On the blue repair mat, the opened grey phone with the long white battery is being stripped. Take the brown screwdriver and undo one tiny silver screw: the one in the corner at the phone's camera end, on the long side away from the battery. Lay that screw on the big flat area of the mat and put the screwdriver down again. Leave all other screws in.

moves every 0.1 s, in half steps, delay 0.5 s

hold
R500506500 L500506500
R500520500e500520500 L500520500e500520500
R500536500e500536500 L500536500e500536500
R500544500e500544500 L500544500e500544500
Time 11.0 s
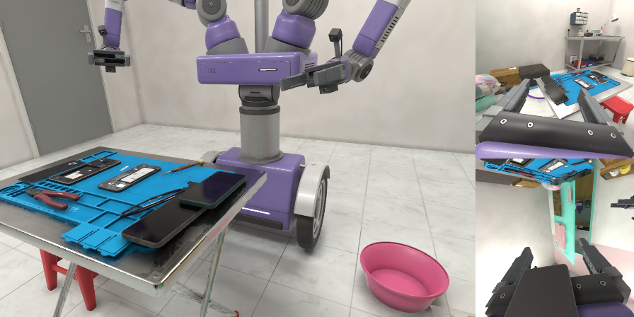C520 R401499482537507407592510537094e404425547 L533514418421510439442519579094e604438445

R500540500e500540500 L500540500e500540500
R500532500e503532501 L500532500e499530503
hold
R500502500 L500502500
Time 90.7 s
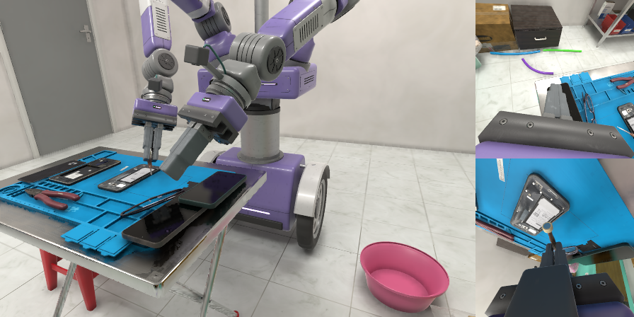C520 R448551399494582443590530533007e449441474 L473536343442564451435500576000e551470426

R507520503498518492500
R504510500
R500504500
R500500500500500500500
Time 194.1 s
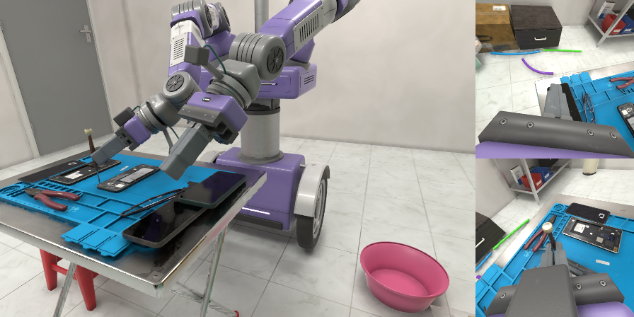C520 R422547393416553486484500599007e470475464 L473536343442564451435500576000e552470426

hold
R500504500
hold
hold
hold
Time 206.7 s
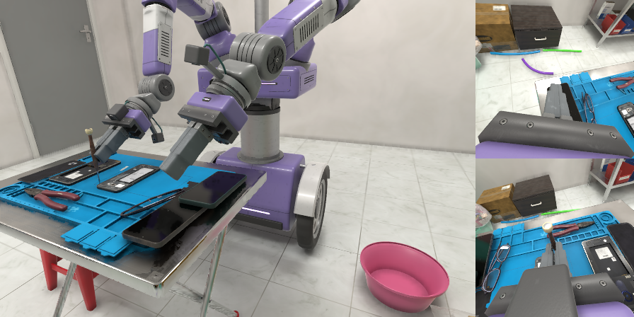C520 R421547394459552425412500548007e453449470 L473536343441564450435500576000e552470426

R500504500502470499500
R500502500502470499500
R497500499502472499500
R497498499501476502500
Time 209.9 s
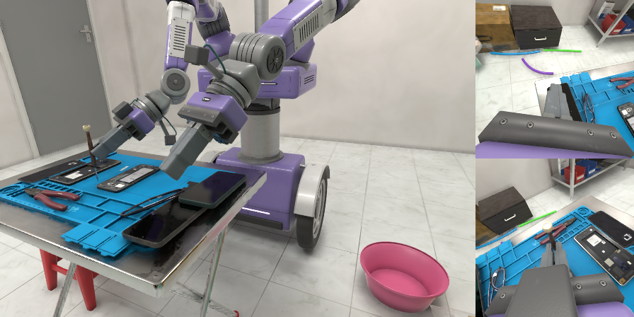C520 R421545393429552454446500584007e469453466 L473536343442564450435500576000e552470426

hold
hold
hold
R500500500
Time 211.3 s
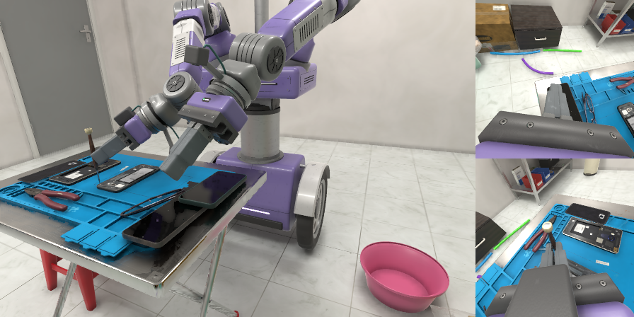C520 R422547394416553486483500599007e471474464 L473536343442564451435500576000e552470426

R500502500500496500500
R500502500500490500500
R500502500500484500500
R500502500499480498500
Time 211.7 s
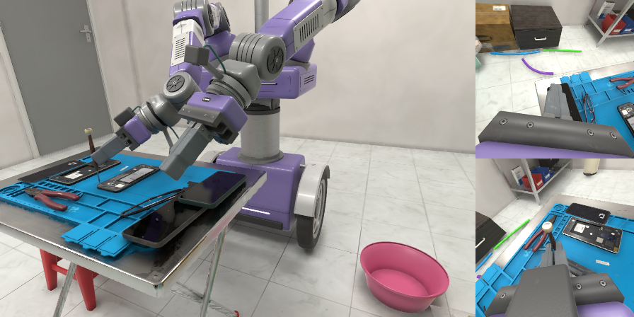C520 R422547394416553486483500599007e471474464 L473536343442564451435500576000e552470426

R500502500501476497500
R500502500502472499500
R499502503500470500500
R499502503500470500500
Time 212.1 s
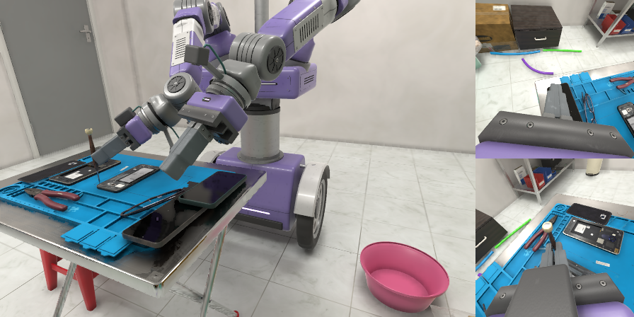C520 R422547394416552483480500598007e471472464 L473536343441564450435500576000e552470426

R498500501502470499500
R500500500502470499500
R499500503500470500500
R499500503500470500500
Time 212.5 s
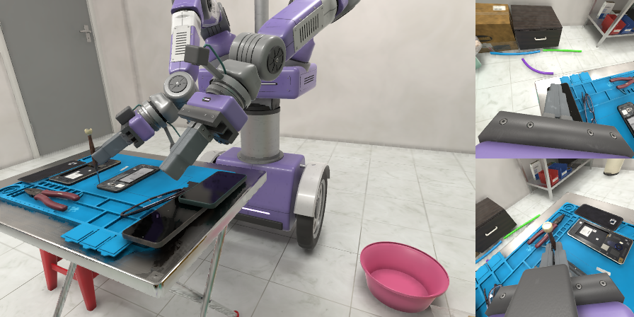C520 R422547394421552468463500593007e471463464 L473536343441564450435500576000e552470426

R498500501502470499500
R498500501502470499500
R498500501500470500500
R498500501500470500500
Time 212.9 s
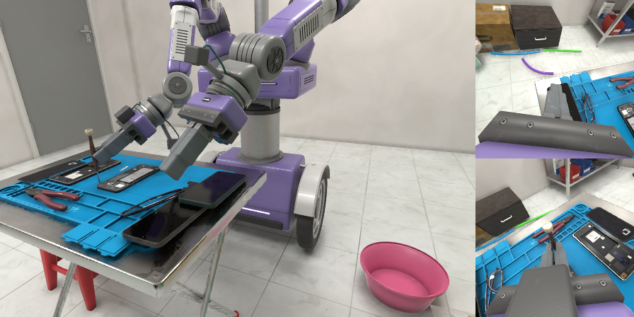C520 R422547394431553451442500582007e471456465 L473536343441564451436500576000e552470426

R500500500500470500500
R500500500500470500500
R500500500500468500500
R500500500500468500500
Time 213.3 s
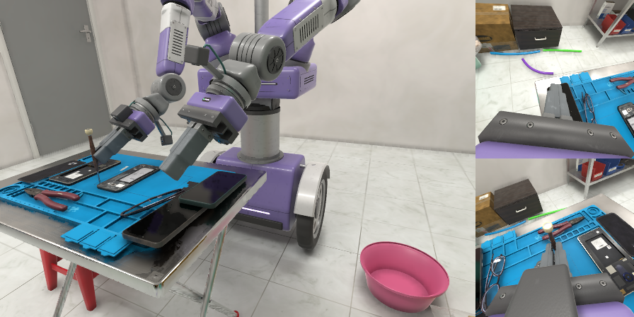C520 R421547394442553438427500569007e465451467 L473536343441564451436500576000e552470426

R498500501500470500500
R499498498500470500500
R499498498500468500500
R499498498500468500500
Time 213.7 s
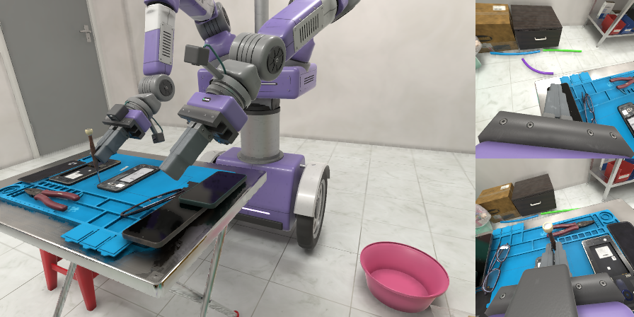C520 R421547394459553426413500549007e455449470 L473536343441564451436500576000e552470426

R497500499500470500500
R499498498500470500500
R500498500500472500500e462512522
R500496500500476500500
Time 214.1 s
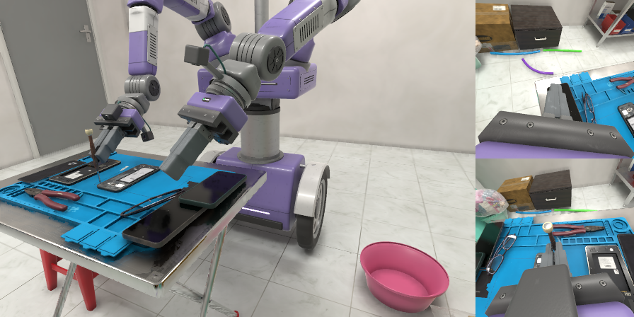C520 R421547395474553419405500530007e443449474 L473536343441564451436500576000e552470426

R500498500500482500500
R498498501500488500500
R500496500500492500500
R500494500
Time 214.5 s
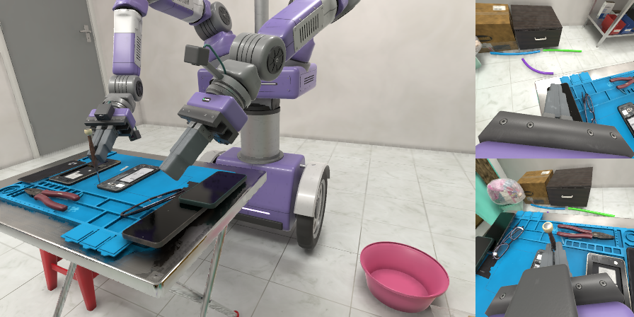C520 R421547394496553415400500505007e432451480 L473536343441564451435500576000e552470426

R500492500
R502494499
R502496499
hold
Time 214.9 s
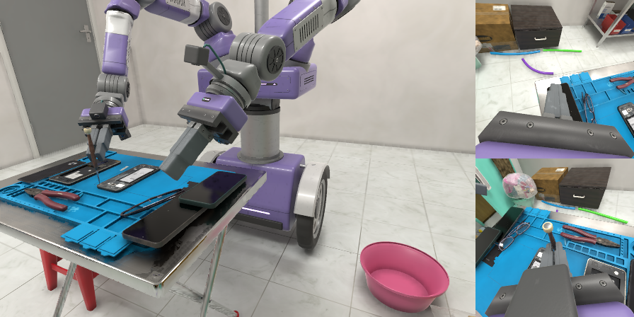C520 R420547394507553415400500492007e427453483 L473536343442564451435500576000e552470426

hold
hold
R501500502499506498500
R502500503499514498500
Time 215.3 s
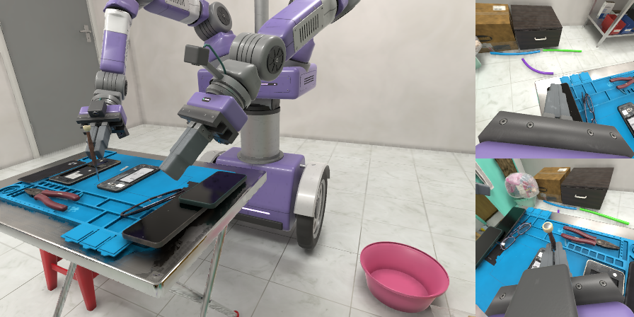C520 R420545394509553416401500490007e427452484 L473536343442564451435500576000e552470426

R503500501500528500500
R502502499501540502500
R502502499501550502500e591480450
R500502500501558502500
R500500500501562502500
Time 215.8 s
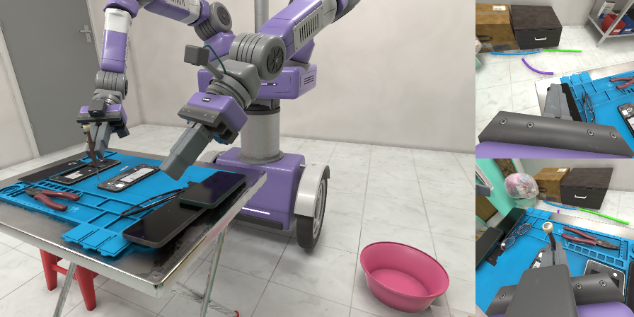C520 R421545394508553415400501491007e427452484 L473536343442564451435500576000e552470426

R500500500501562502500
R500500500498560501500
R502500499498556501500
R502500496500554500500e565528484
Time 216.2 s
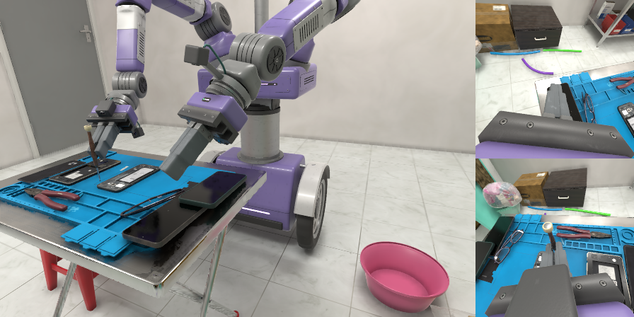C520 R421545394485553417402501518007e439448477 L473536343442564450435500576000e552470426

R506500494500554500500e519536489
R503504498500560500500e492550491
R500504500500562500500
R501506502502554499500
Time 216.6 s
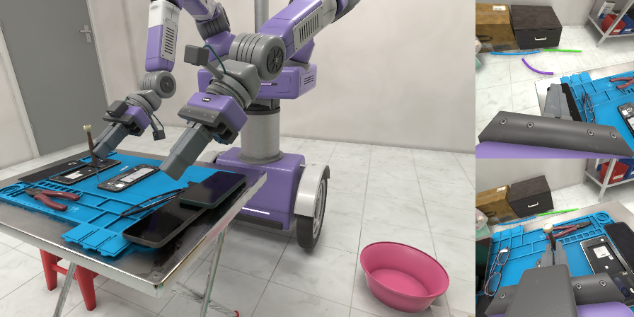C520 R421546395450553431419500559007e463448468 L473536343442564451435500576000e552470426

R501506502502542499500
R500502500500528500500
R500500500500516500500
hold
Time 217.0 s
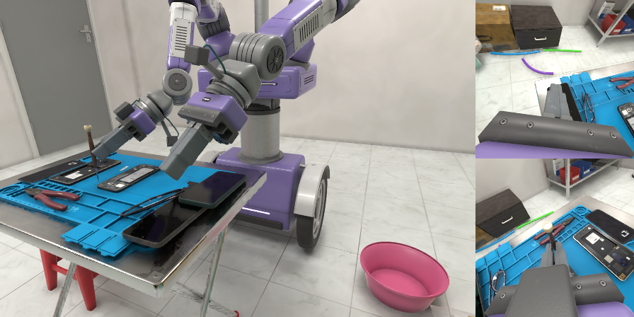C520 R422545394429552453445500584007e470456465 L473536343442564451435500576000e552470426

hold
hold
hold
R502500499499500498500
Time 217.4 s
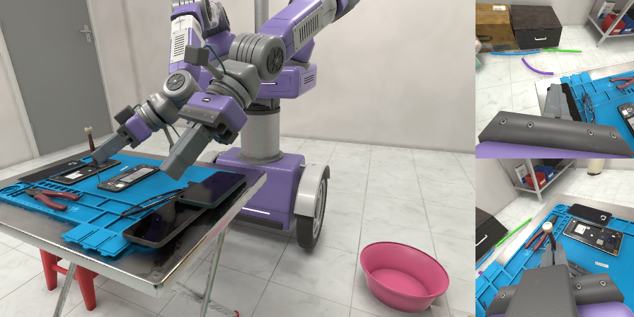C520 R422547394417553484481500598007e470472464 L473536343442564451435500576000e551470426

R502502499
hold
R500504500
R500504500
hold
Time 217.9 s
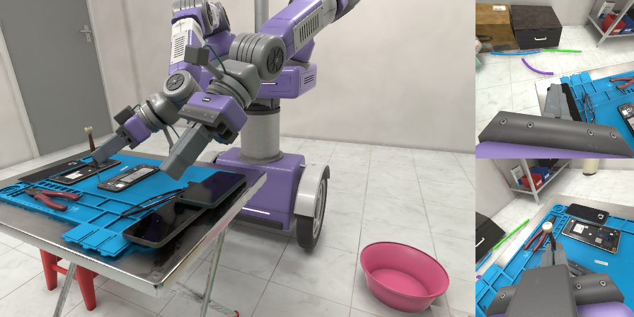C520 R422546394416553486484499599007e471474464 L473536343442564451435500576000e552470426

hold
R500502500
R500504500
R500504500500496500500
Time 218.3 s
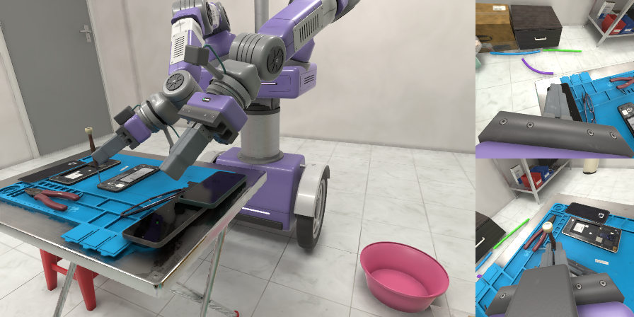C520 R422547394417554486484500599007e470474464 L473536343442564451435500576000e552470426

R500504500500490500500
R498504501502484499500
R498504501501480497500
R499504503499476498500
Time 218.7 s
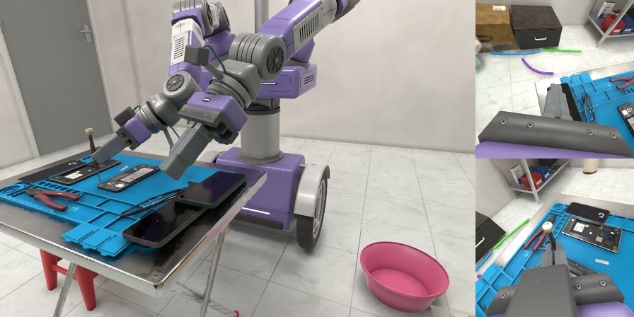C520 R422547394417553486484500599007e470474464 L473536343442564451435500576000e552470426

R501504502500474500500
R501504502502472499500
R499504503502470499500
R499504503502470499500
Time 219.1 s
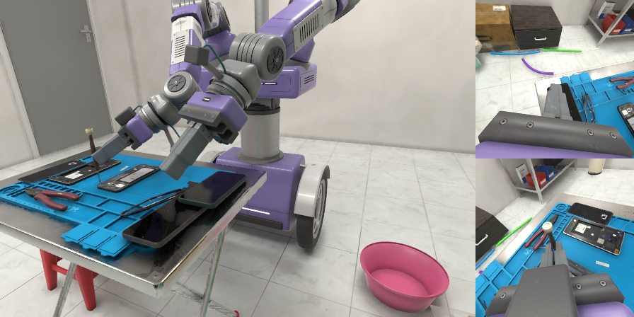C520 R422547394417553481477500597007e470470464 L473536343441564450435500576000e552470426

R499504503502472499500
R499504503502472499500
R499504503502472499500
R499504503502472499500
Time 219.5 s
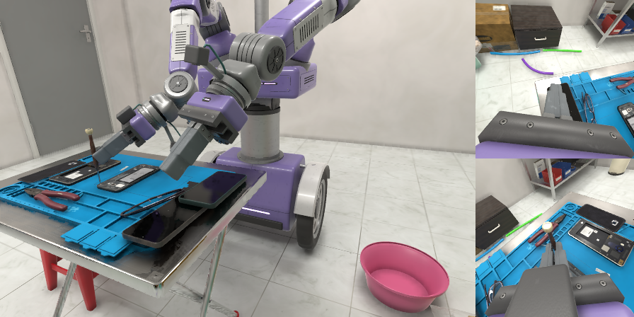C520 R422547394423553465459500591007e470461465 L473536343441564451436500576000e552470426

R499504503502472499500
R499504503501474497500
R499504503501476497500
R499504503502482499500
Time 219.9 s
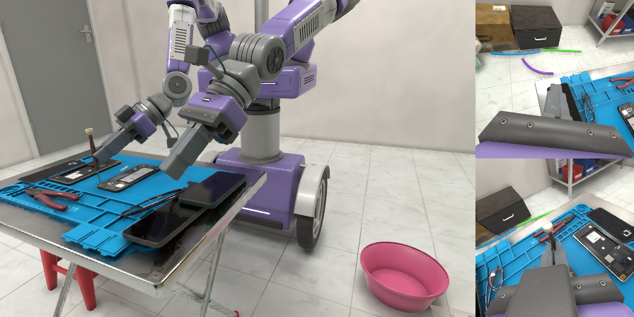C520 R422547394432553449440500580007e469454466 L473536343441564451436500576000e552470426

R501504502502488499500
R501504502502494499500
hold
hold
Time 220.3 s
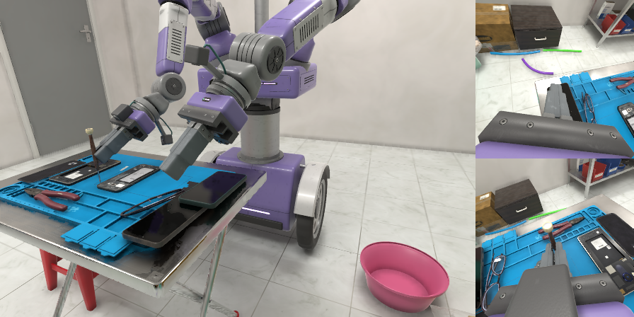C520 R422547394443553437426500567007e464451467 L473536343441564451436500576000e552470426

R500504500502496499500
R498502501502492499500
R497502499502488499500
R497502499502486499500
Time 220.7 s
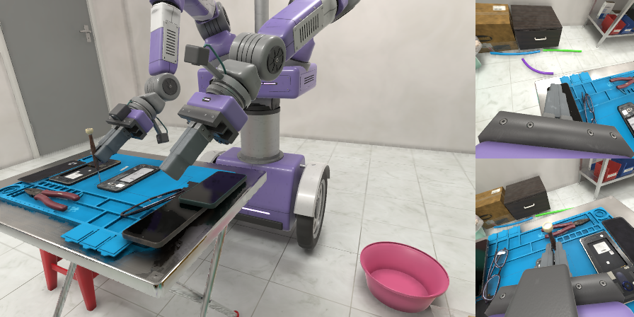C520 R422547395450553432419500559007e459450468 L473536343442564450435500576000e552470426

R498500501500482500500
R498500501500478500500
R499500498500478500500
R500500500500478500500
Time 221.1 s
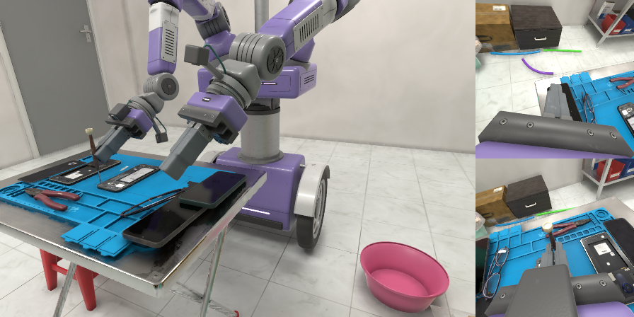C520 R422547395452553430418500557007e458449469 L473536343441564451435500576000e552470426

R500500500500480500500
R497500499500482500500
R499500498500488500500
R500500500500492500500
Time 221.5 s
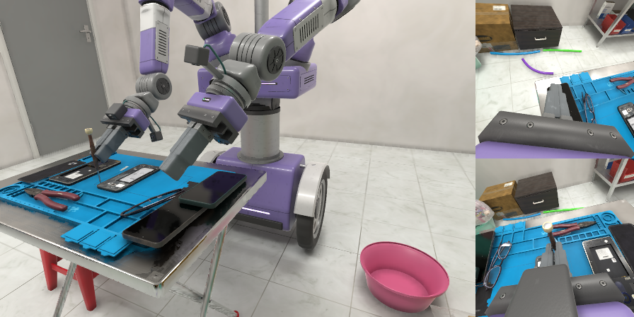C520 R421547395462554425411500546007e451448471 L473536343442564451435500576000e552470426

hold
R498500501500498500500
hold
hold
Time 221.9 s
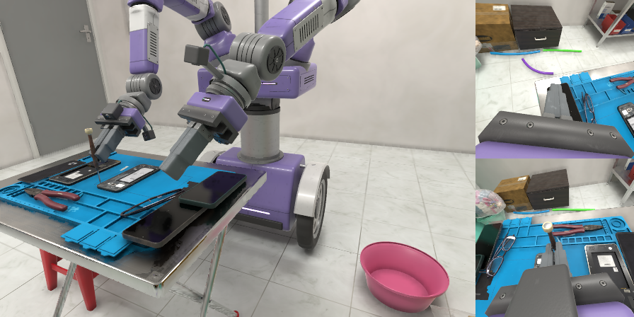C520 R421547395472554420406500533007e444449474 L473536343441564451436500576000e552470426

hold
hold
R500500500500498500500
R500500500500494500500
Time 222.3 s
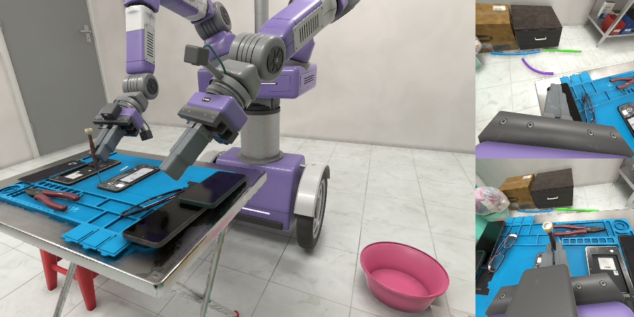C520 R421547395476554419404500528007e442449475 L473536343442564451435500576000e552470426

R500500500500492500500
R500500500500488500500
R500500500500486500500
R498500501499484498500
R500500500499484498500
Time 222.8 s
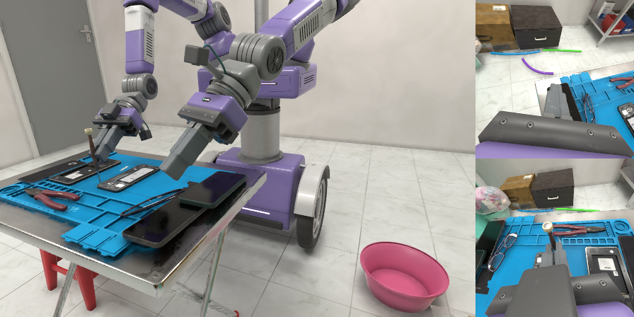C520 R421547395477554419404500527007e441449475 L473536343442564451435500576000e552470426

R499500498500484500500
R499500498500484500500
R500500500500484500500
R500498500500482500500
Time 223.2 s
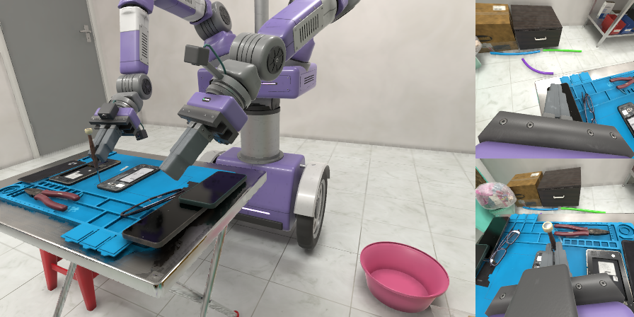C520 R421547395485554417402500518007e438449477 L473536343442564451435500576000e552470426

R500498500500484500500
R498500501500486500500
R500500500500486500500
R500500500500490500500
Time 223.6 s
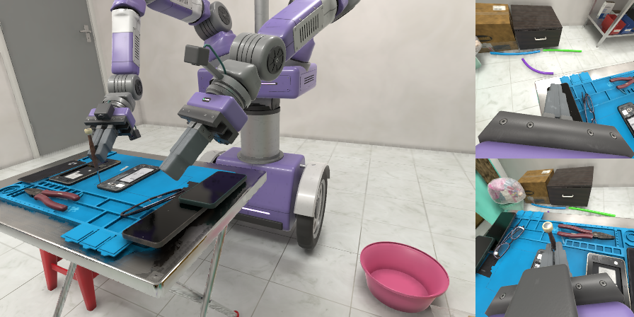C520 R421547395495553416400500506007e432451481 L473536343442564451435500576000e552470426

R500500500500494500500
R500500500
R500498500
R500496500
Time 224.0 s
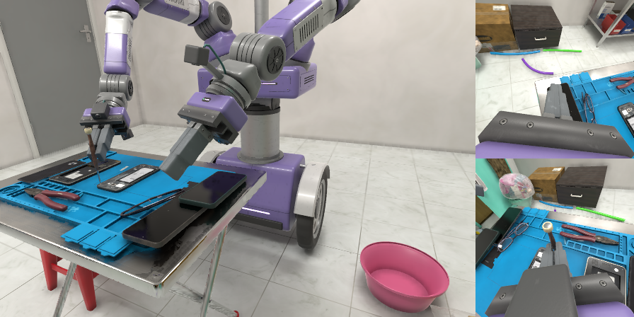C520 R421547395505554416400500494007e426453484 L473536343441564451435500576000e552470426

R500496500
R500496500
R500494500
hold
